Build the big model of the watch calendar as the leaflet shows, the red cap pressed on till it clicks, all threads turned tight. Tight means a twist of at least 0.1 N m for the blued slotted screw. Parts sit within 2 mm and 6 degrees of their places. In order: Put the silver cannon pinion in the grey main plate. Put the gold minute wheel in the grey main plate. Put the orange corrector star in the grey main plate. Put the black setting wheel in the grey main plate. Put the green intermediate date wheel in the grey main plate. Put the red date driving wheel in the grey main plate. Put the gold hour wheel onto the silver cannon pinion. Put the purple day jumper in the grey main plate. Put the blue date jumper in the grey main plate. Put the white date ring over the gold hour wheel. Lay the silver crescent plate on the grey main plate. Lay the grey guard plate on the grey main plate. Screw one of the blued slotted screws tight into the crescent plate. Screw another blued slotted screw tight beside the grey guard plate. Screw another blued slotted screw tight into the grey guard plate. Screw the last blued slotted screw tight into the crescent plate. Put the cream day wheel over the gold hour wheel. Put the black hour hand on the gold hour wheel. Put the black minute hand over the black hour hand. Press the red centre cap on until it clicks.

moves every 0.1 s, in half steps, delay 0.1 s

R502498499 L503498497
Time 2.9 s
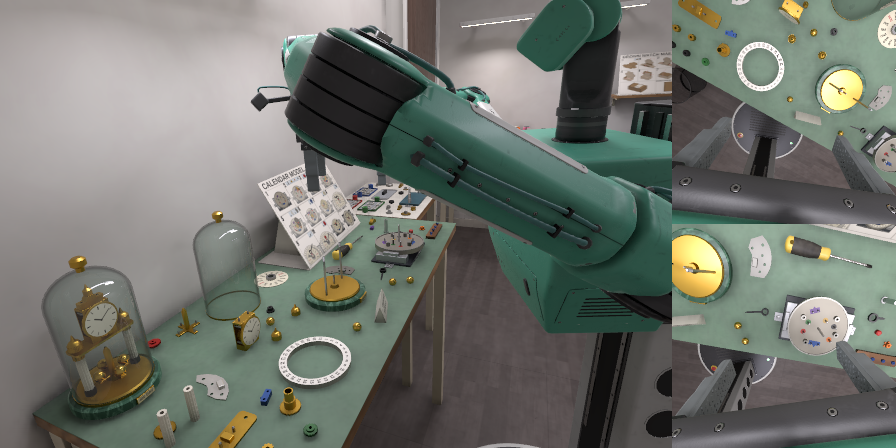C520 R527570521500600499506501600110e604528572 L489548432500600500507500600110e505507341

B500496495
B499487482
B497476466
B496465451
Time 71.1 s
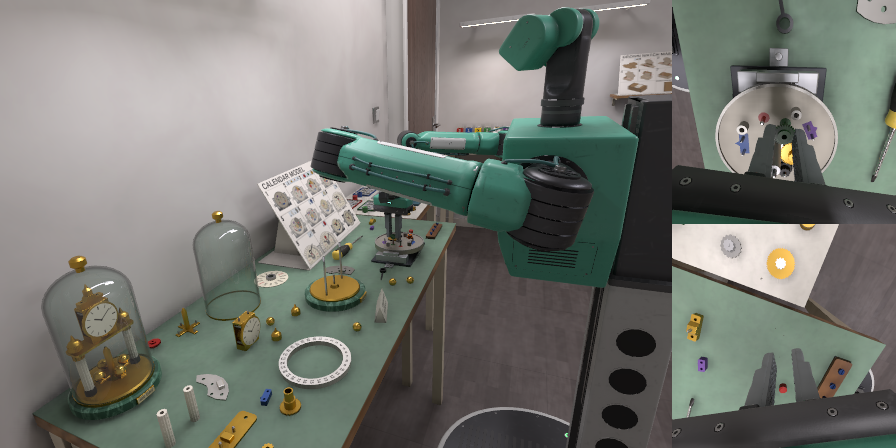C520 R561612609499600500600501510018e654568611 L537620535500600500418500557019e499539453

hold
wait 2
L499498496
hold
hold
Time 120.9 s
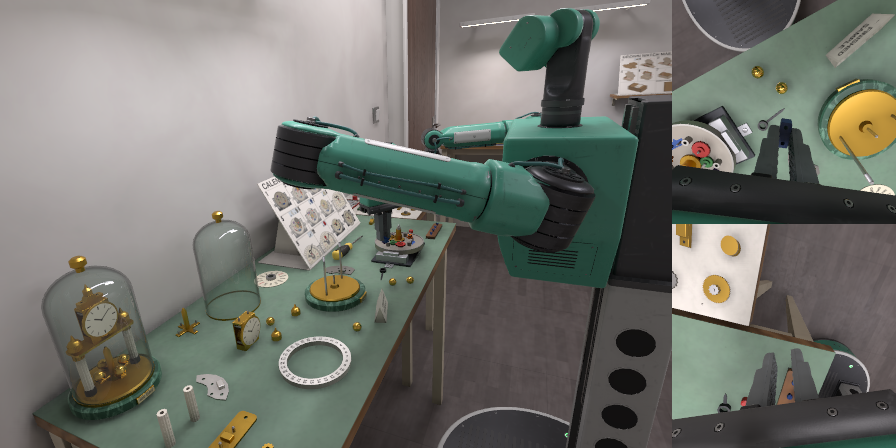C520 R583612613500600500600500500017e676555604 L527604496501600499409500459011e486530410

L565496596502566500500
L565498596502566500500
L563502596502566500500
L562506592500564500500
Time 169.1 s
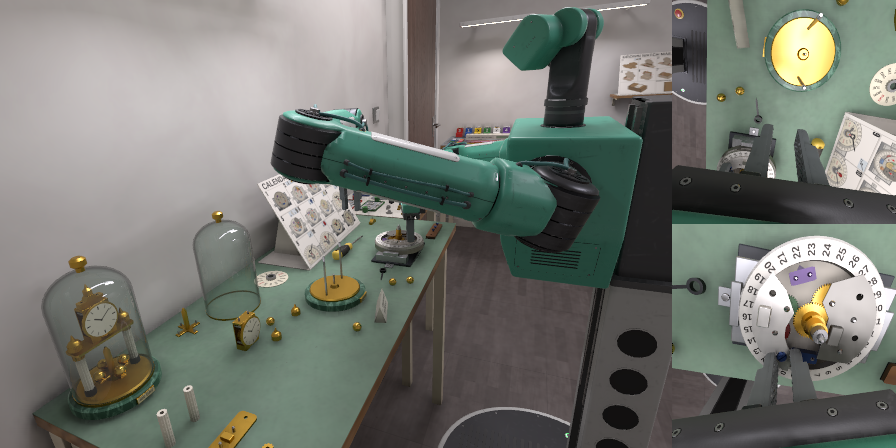C520 R546621531501600500507500600013e602577605 L505583495500600500409500542024e487527404

R524498485e500498500
R556498489e524494510
R552496498
R520498511
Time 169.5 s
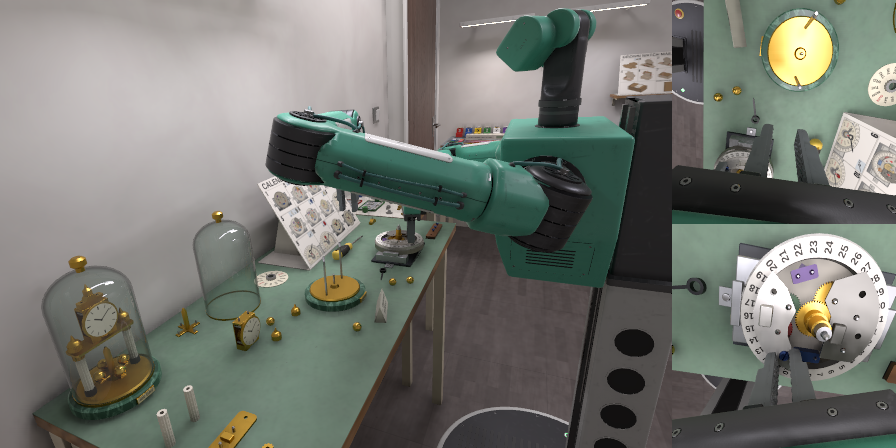C520 R550621530500600501508499600013e601577606 L503583496500600500409500542024e487526404

R476500515
R449500508
R446500495
R474500487
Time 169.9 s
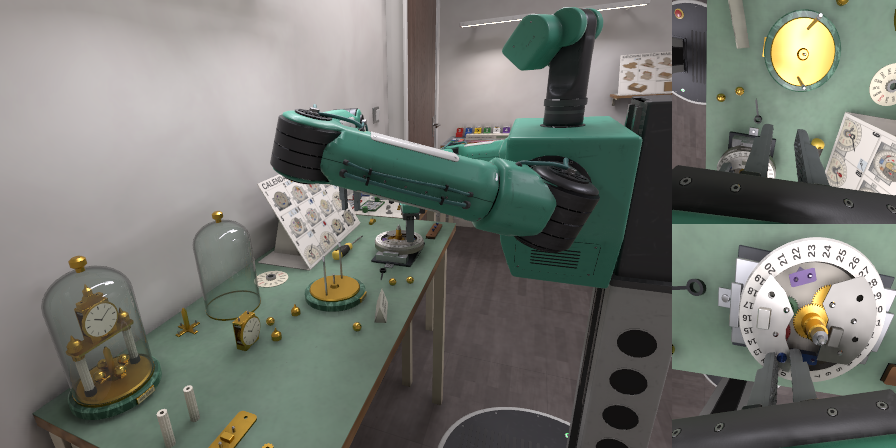C520 R546621531501600500507500600013e602577606 L504583495500600500409500542024e487526404

R524498485
R556498489
R554498499
R520498511
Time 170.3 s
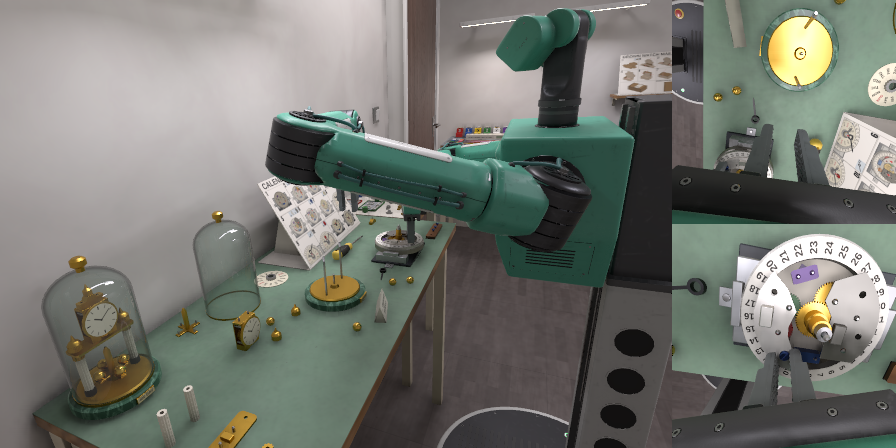C520 R550622530500600501508499600013e601577605 L503583496500600500409500542024e487526404

R476498515
R449500508
R446500495
R474500487
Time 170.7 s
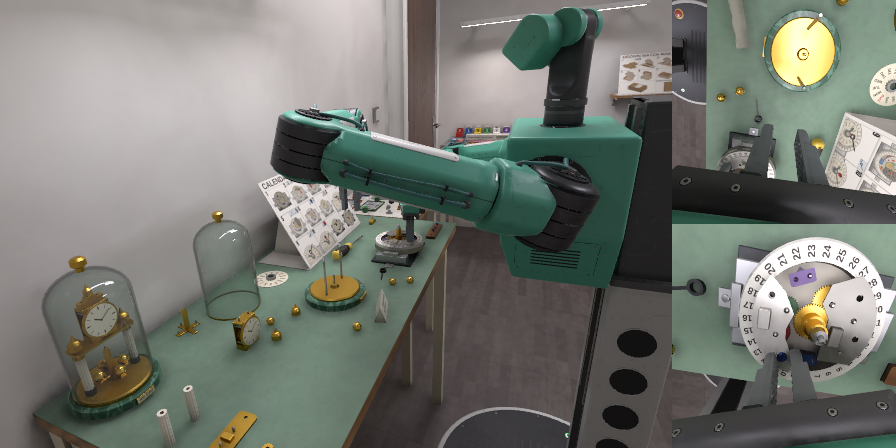C520 R546621531501600500507500600013e602577606 L504583495500600500409500542024e487526403

R524498485
R556498489
R554498499
R520498511
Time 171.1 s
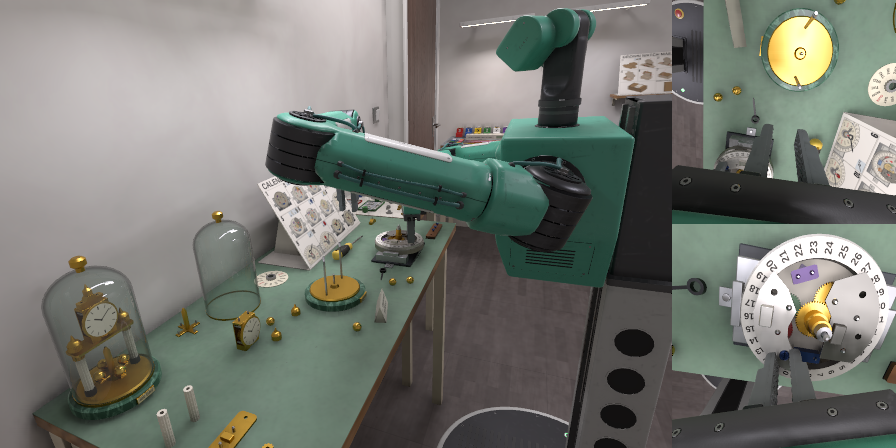C520 R550622530500600501508499600013e601577605 L503583496500600500409500542024e487526404

R476498515
R449500508
R446500495
R448500485
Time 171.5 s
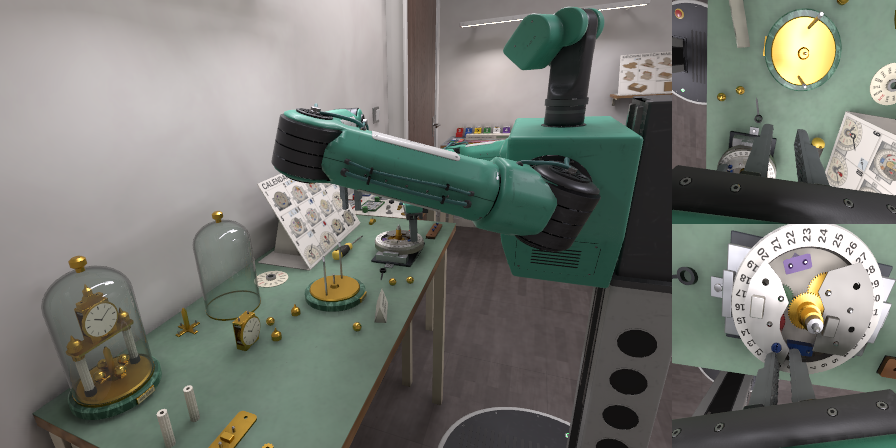C520 R551621531504600500506500600012e603577606 L506582495500600500410500543024e487527404

R464500489
R502502499
R520498501
hold
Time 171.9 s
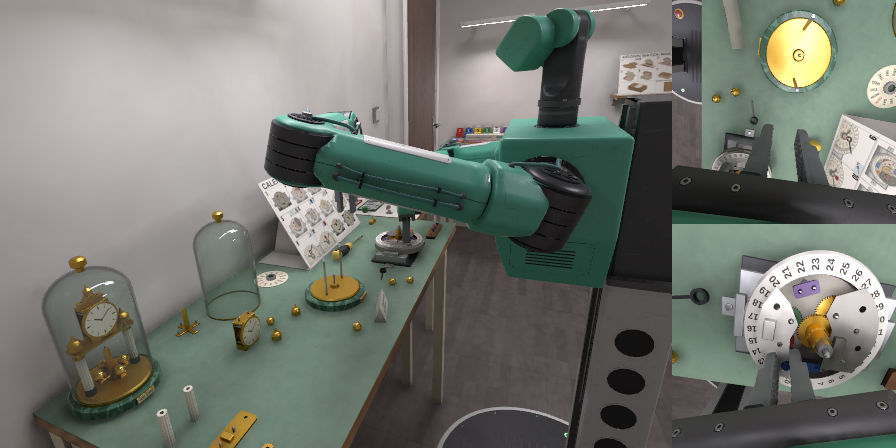C520 R546622530501600500508500600013e600577605 L502584495501600500409501542024e486527403

hold
R502498499
R503498497
R515498491
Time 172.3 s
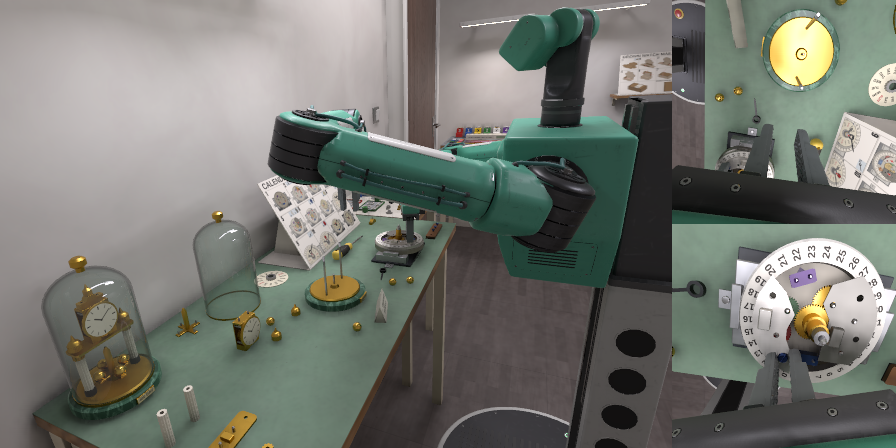C520 R548621531500600500508500600013e602577605 L504583495500600500409500542024e487526403

R526496488
R523496499
R507498512
R475500517
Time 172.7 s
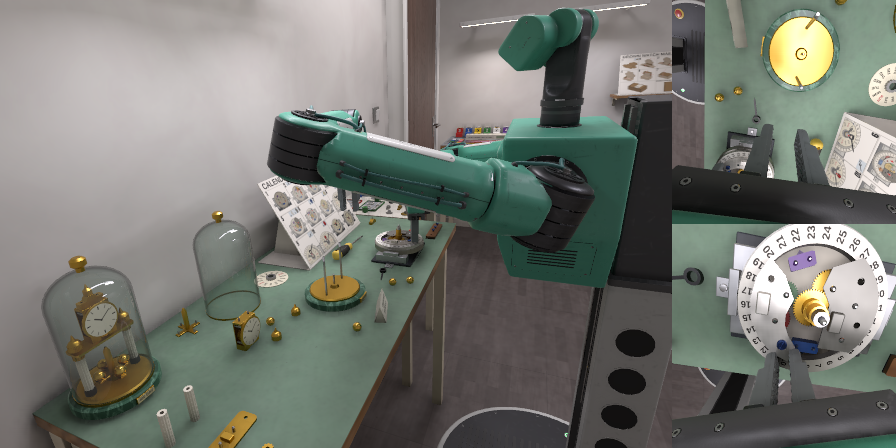C520 R552621530500600501508499600013e603577606 L504583495500600500409500542024e487526403

R451500508
R448500495e466498489
R452500484e467496490
R478500482
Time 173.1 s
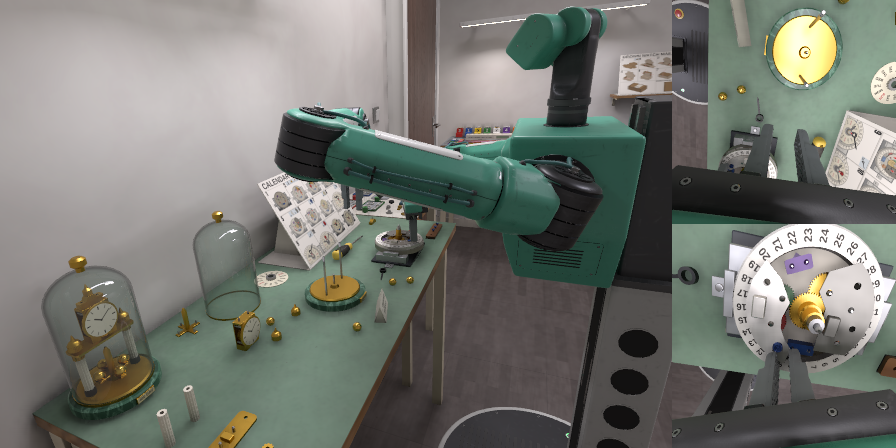C520 R551621531505600500507499600011e600577605 L506583496500600500410500543024e487527404

R507500487
R531502501
R522498512
R485496513
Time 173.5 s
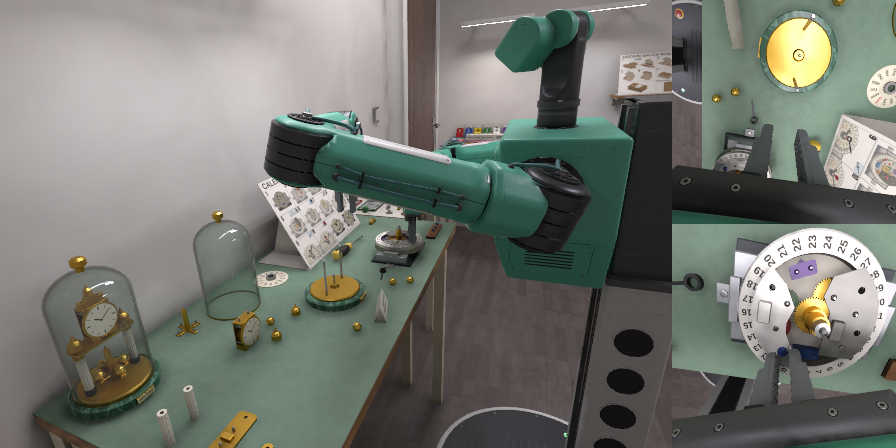C520 R550621530501600501508499600013e602576606 L502584495501600500409501542024e486527403

R452498509
R451498500
R480502489
R513500491
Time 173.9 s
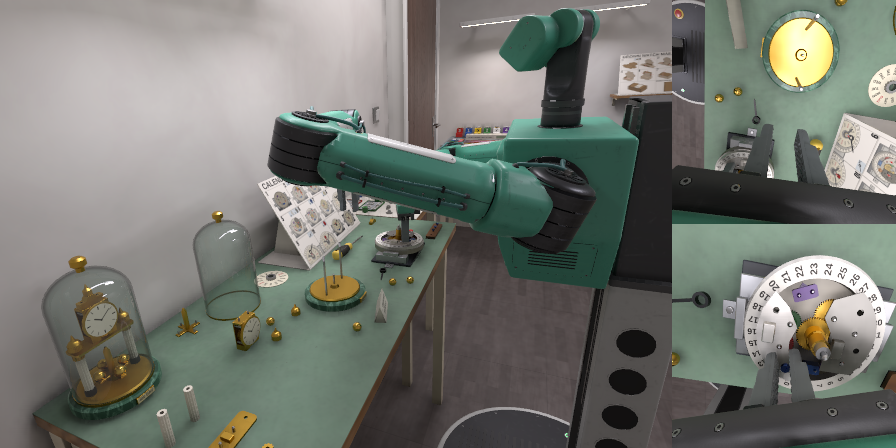C520 R544621531500600500508500600013e600577605 L503584495500600500409501542024e487527403

R531498499500494502500
R529498501500470500500
R510498500500446500500
R500500498500432500500
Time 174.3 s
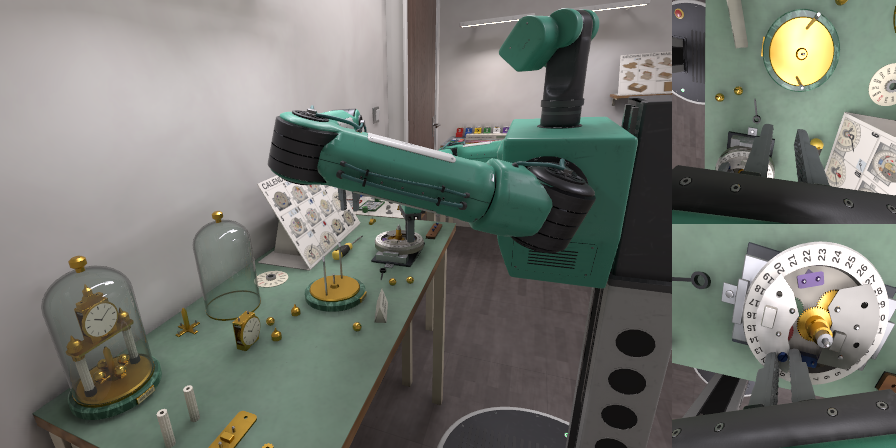C520 R548621531500600500493500600013e602577606 L504583495500600500409500542024e487526403

R499500498500436500500
R500498498500460500500
R502498499500486500488
hold
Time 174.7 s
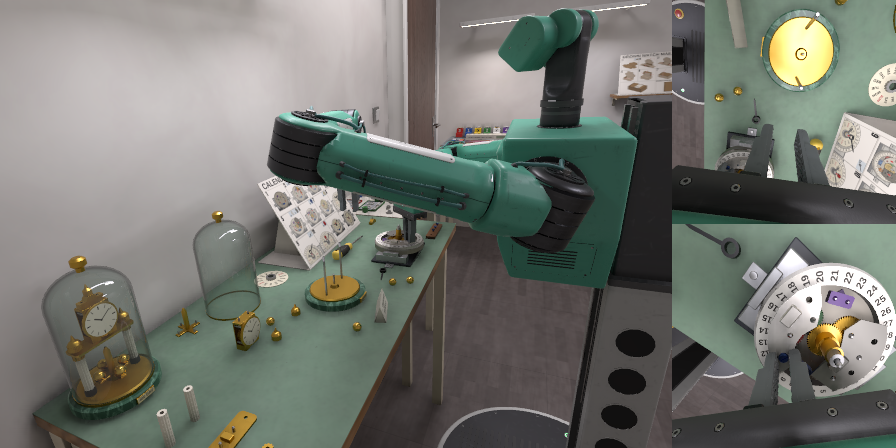C520 R548621531500600500457500590010e602576606 L504583495500600500409500542024e487527403

hold
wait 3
R500498498500516500500
R500498498502534500500
R500498498502540500500
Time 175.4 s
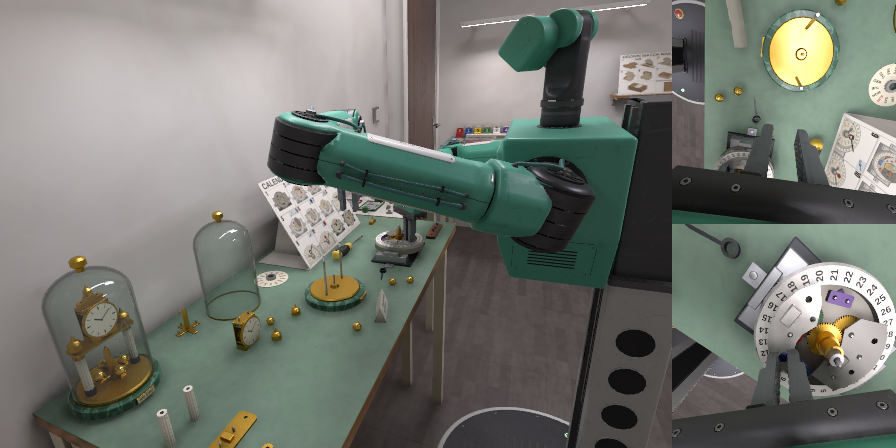C520 R548621531500600500461500592010e602576606 L504583495500600500409500542024e487527403

R500498498500494500500
hold
hold
hold
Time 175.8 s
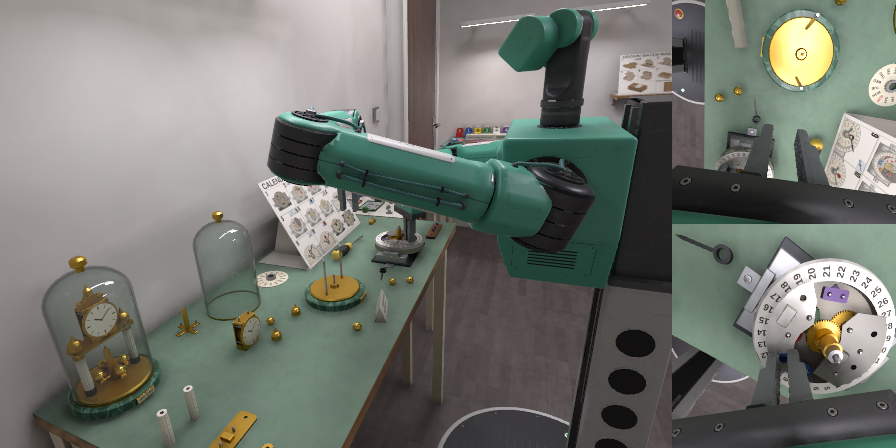C520 R548621530500600500465500594009e602576606 L504583495500600500409500542024e487527403

hold
R502498499500530500500
R502496499500560500500
R502496499500570500500
R500496500500570500500
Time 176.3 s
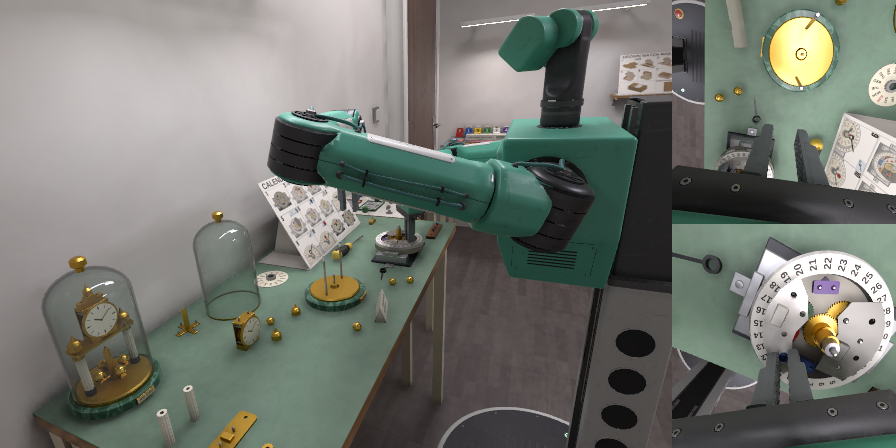C520 R548621530500600500486500599010e602577606 L504583495500600500409500542024e487527403

R500496500500570500500
R500496500502572499500
R502498500502572499500
R502498500500566500500
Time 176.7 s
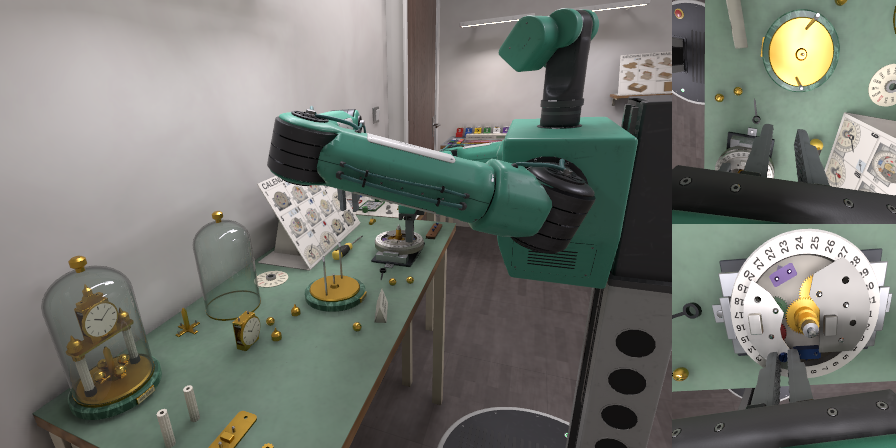C520 R548621530500600500538500593010e602579605 L504583495500600500409500542024e487527403

R502498500500542500500e500498500
hold
hold
hold
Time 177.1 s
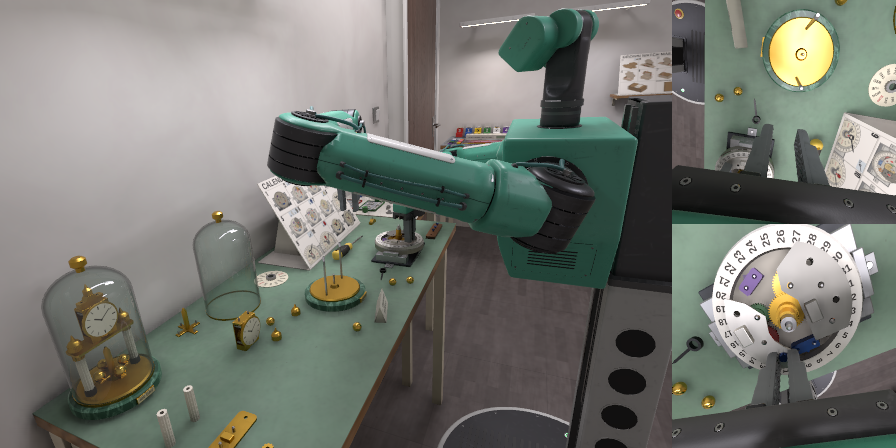C520 R548621530500600500565500576010e602579605 L504583495500600500409500542024e487527403

R501498502502500500510
R501498502502500500503
R502488500
R502470499
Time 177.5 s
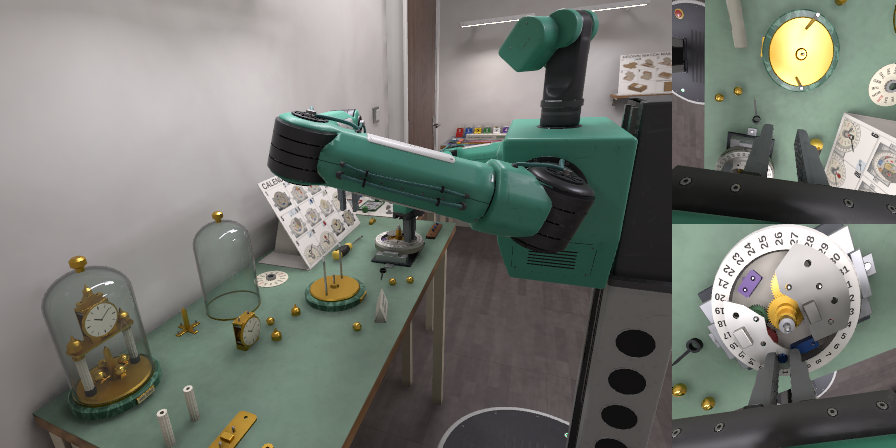C520 R548621530500600500565500576013e602579605 L504583495500600500409500542024e487527403

R508450508
R517438525
R533446549500500500507
R551468577
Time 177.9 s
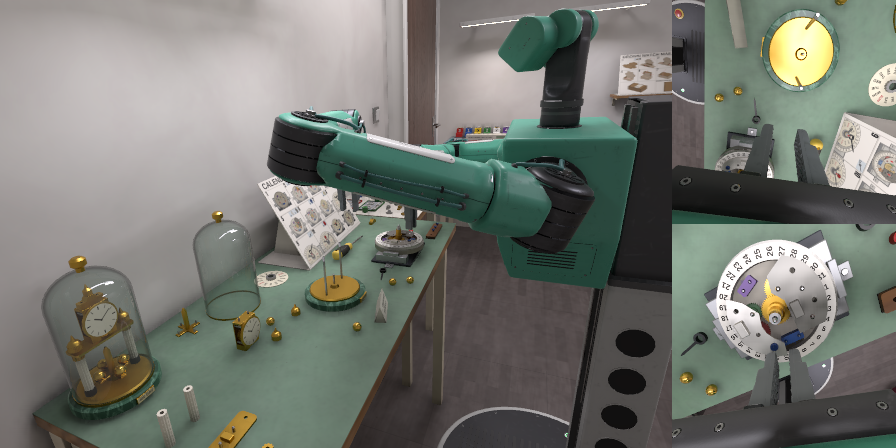C520 R550610534500600500565500576013e604574607 L504583495500600500409500542024e487527403

R563492596
R566506601
R564518598
R563530596
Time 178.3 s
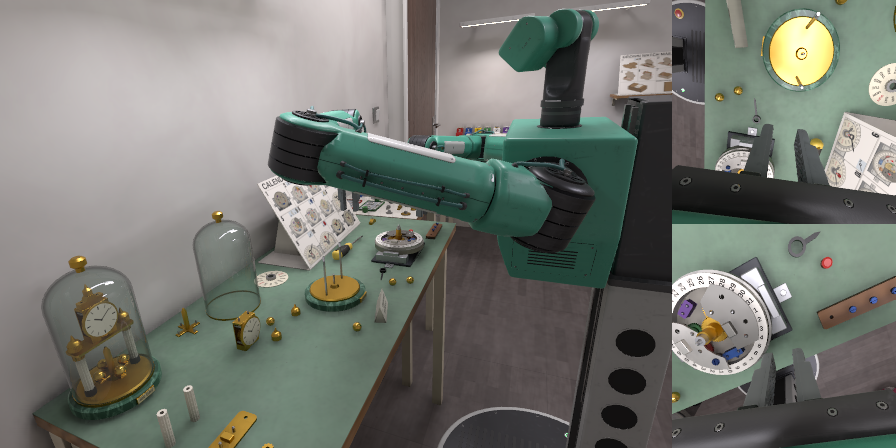C520 R565610558500600499565500576020e639568613 L504583496500600500409500542024e487527403

R557544586
R548558572
R533560549
R518552525
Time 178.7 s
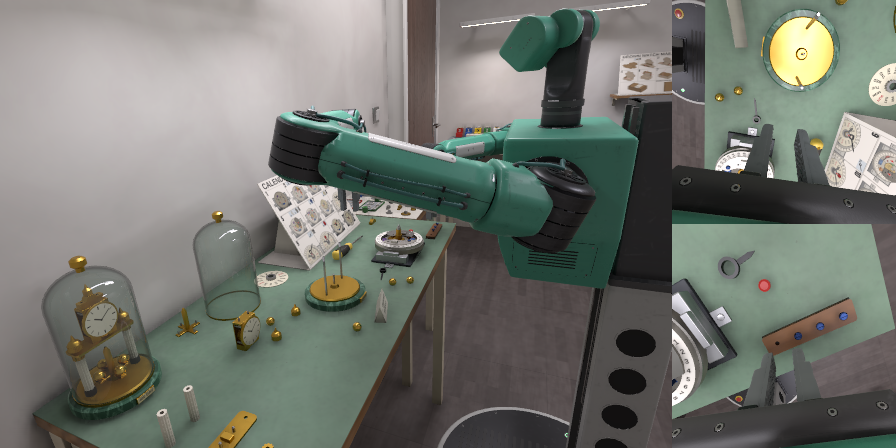C520 R575621573500600499565500576020e659564610 L504583495500600500409500542024e487527403

R508534508
R502514500
hold
hold
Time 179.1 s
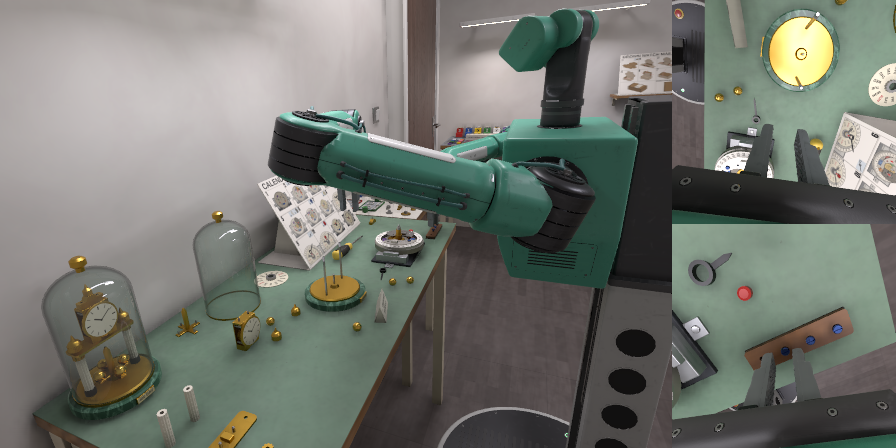C520 R576627576500600500565500576020e663564609 L504583495500600500409500542024e487527403

hold
hold
R499496496
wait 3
R504510499
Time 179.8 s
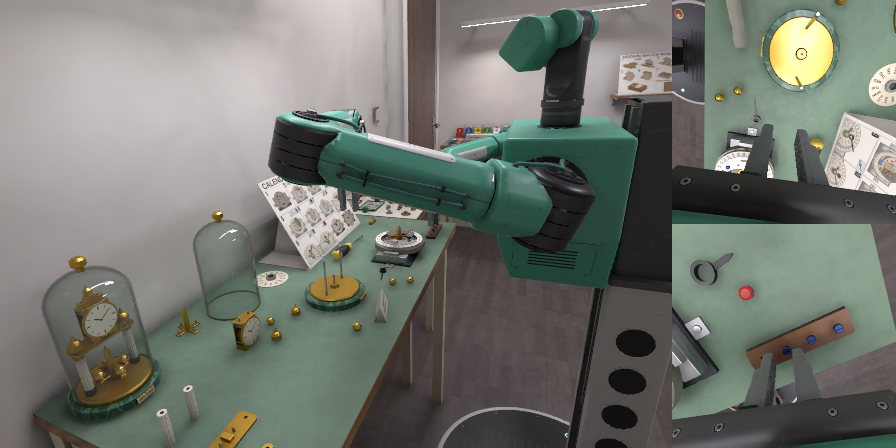C520 R576627575500600500565500576020e663564609 L504583495500600500409500542024e487527403

R506522500
R504524499
R502518499
R500510498
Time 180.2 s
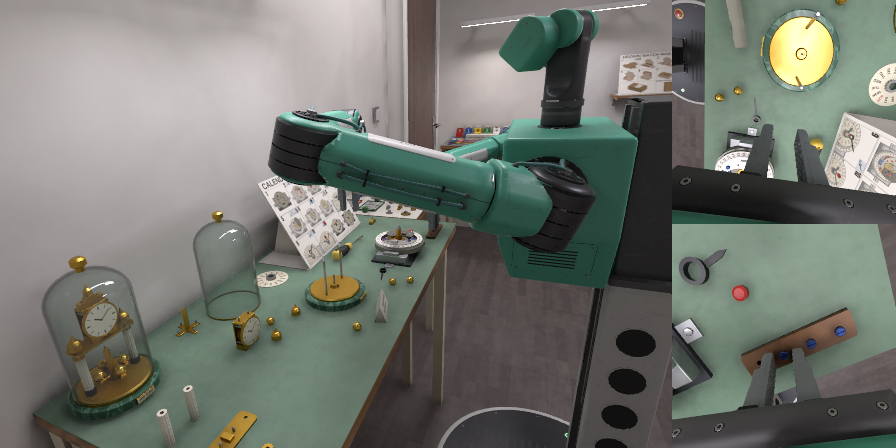C520 R577631576500600500565500576020e663565609 L504583495500600500409500542024e487527403

R500502498502498500481
hold
R501498496500500500500
hold
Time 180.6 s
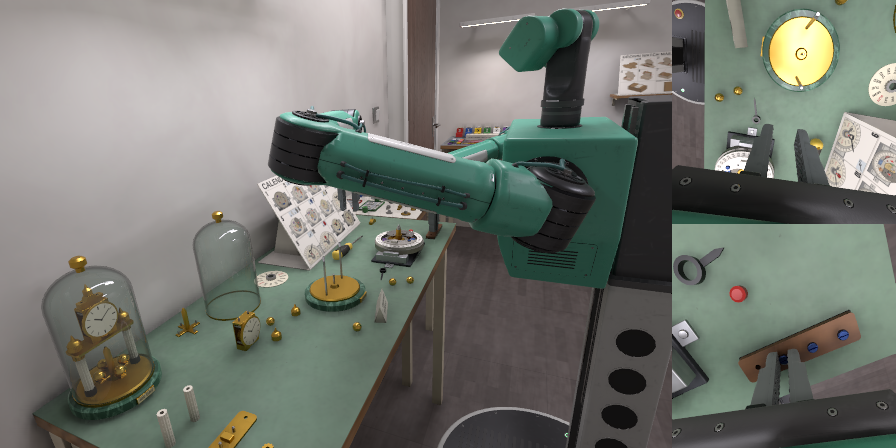C520 R576632576500600500564500576010e663565609 L504583495500600500409500542024e487527403

R500496498
R502478499
R499456498
R486432488500502500500
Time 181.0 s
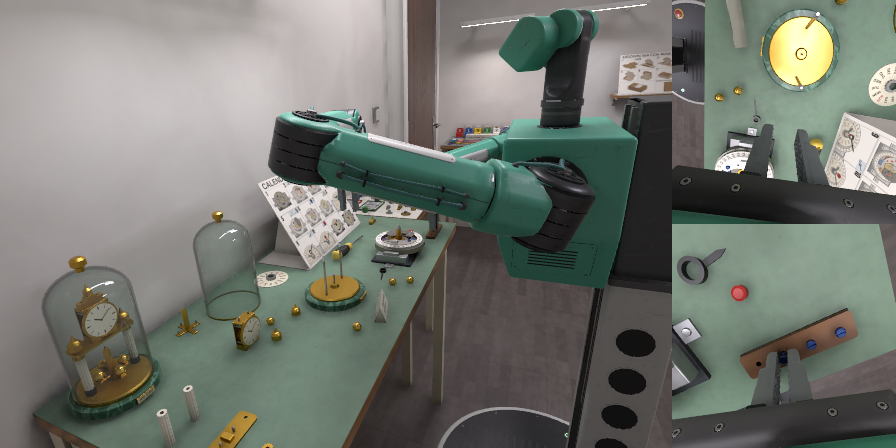C520 R576628576500600500565500576010e663564609 L504583496500600500409500542024e487527403

R468418478e453498513
R443420465500504500500e419506519
R423432454500506500500e383518516
R411450443e363524511
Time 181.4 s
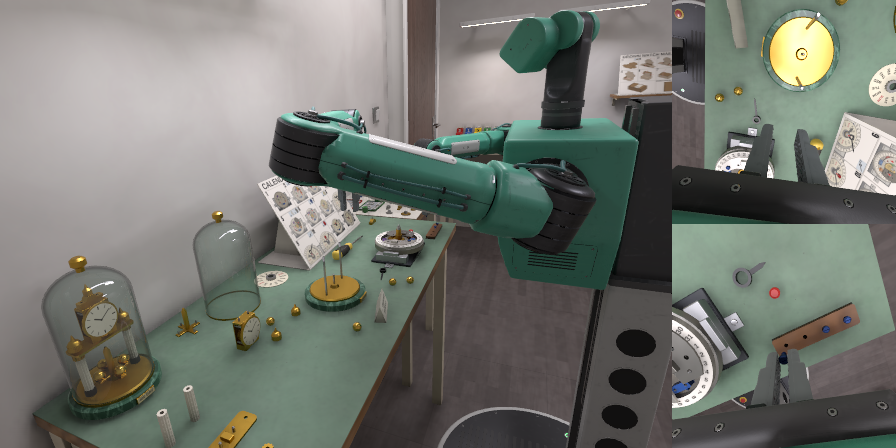C520 R567613570500600500567500575010e654564611 L504583495500600500409500542024e487527403

R406464440500504500500e355520501
R404478439502506500500
R406494440
R426522451500504502500
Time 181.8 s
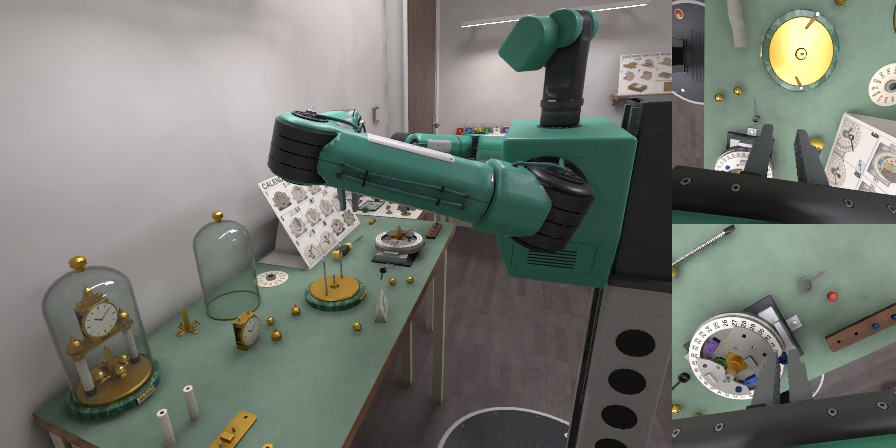C520 R544607556501600501569499572010e617570611 L504583495500600500409500542024e487527404

R451544465
R480550483
R497540495
R502522499
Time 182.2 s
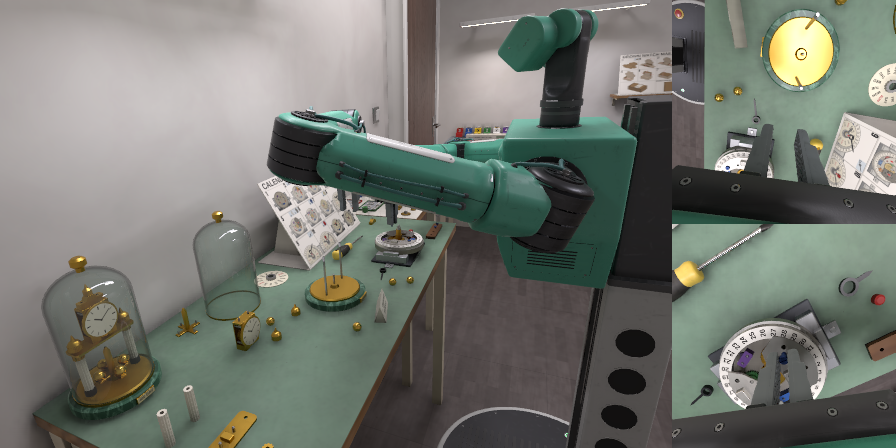C520 R537615552500600500570500571010e610574609 L504583495500600500409500542024e487527403

hold
hold
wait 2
R501500496
R501504496
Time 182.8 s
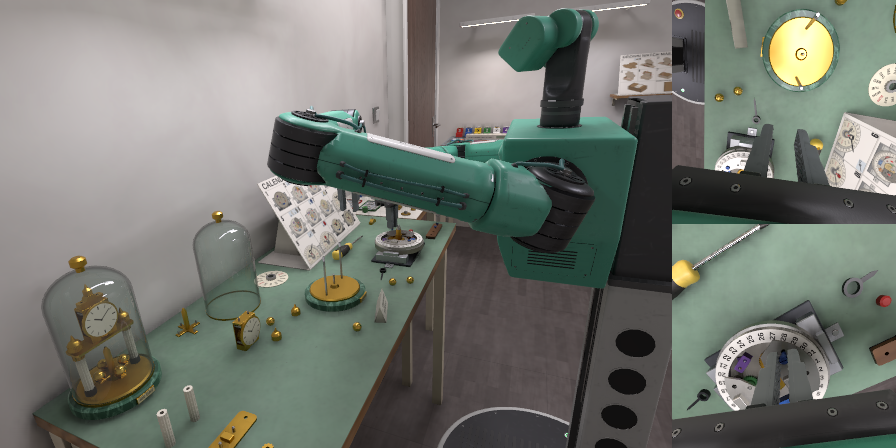C520 R537617552500600500570500571010e610575609 L504583495500600500409500542024e487527403

R501506496
R501506496
R502504499
R502502499
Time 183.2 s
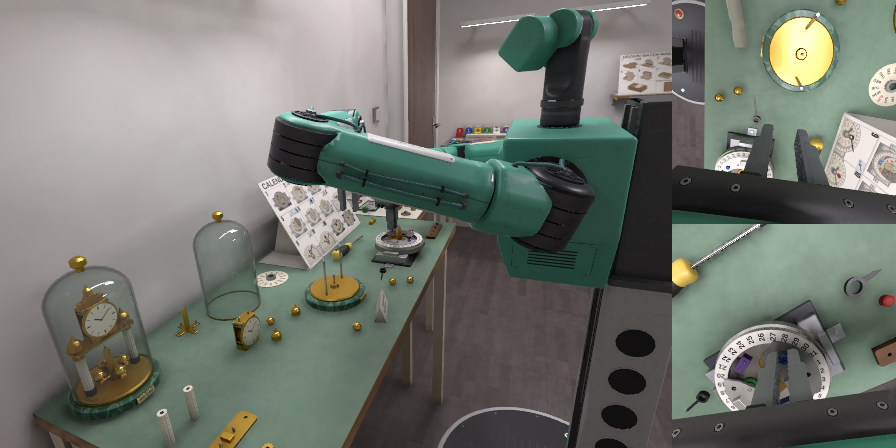C520 R537619551500600500570500571010e610576608 L504583495500600500409500542024e487527403

R502502499
R500504498
R500506498
R501506496
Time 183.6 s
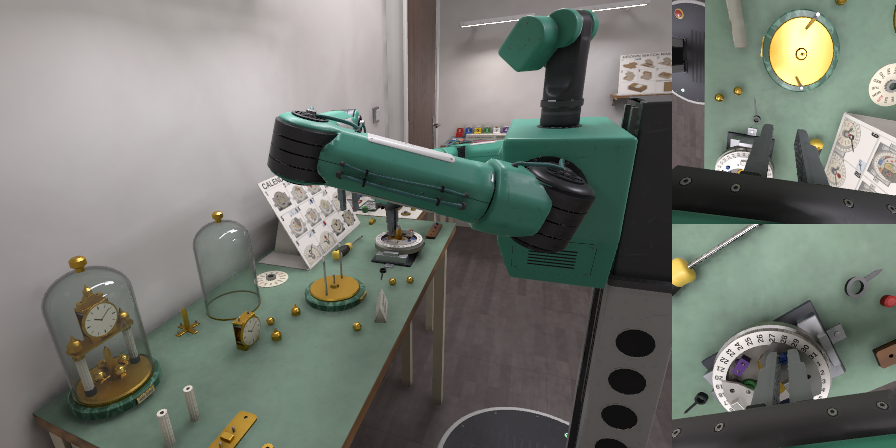C520 R537620551500600500570500571010e611576608 L504583495500600500409500542024e487527403

R503504497
hold
R500498498
hold
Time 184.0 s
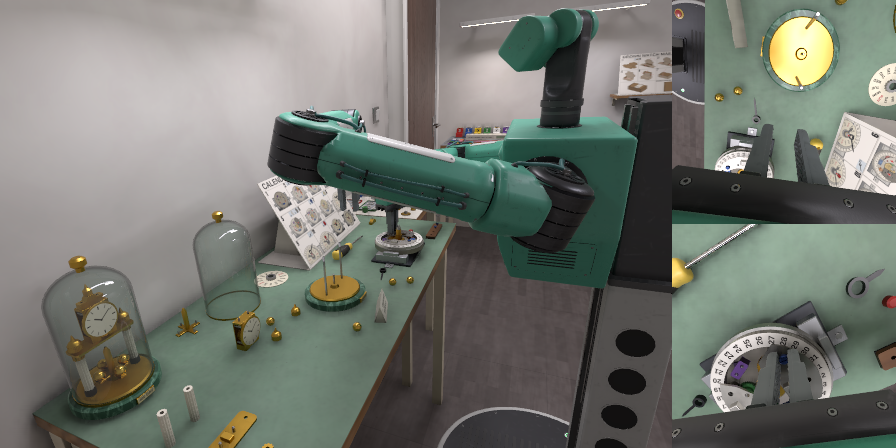C520 R537621551500600500570500571010e611577608 L504583495500600500409500542024e487527403

hold
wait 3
R501498496500528500500
R501500496500558500500
R501500496500570500500
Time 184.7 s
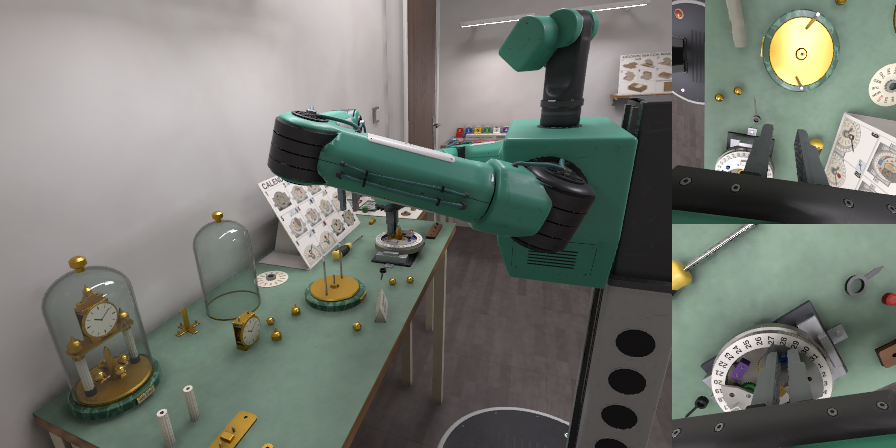C520 R537621551500600500580500560010e611577608 L504583495500600500409500542024e487527403

R501500496500566500510
R501500496500540500503
R501498494
R500496484500502500500
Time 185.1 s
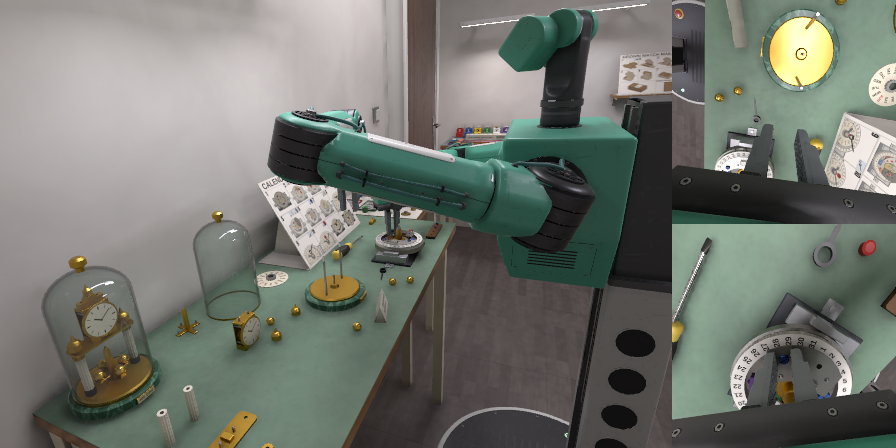C520 R537621551500600500596500527013e611578608 L504583495500600500409500542024e487527403

R499494471
R510494478
R515496498
R509498529
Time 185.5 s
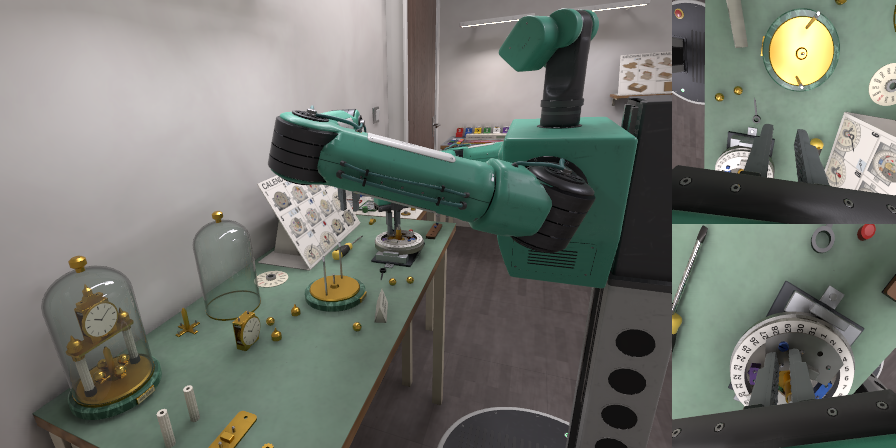C520 R538621548500600500597500526013e608579607 L504583496500600500409500542024e487527404

R494500548
R480500547
R482498514
R495498472
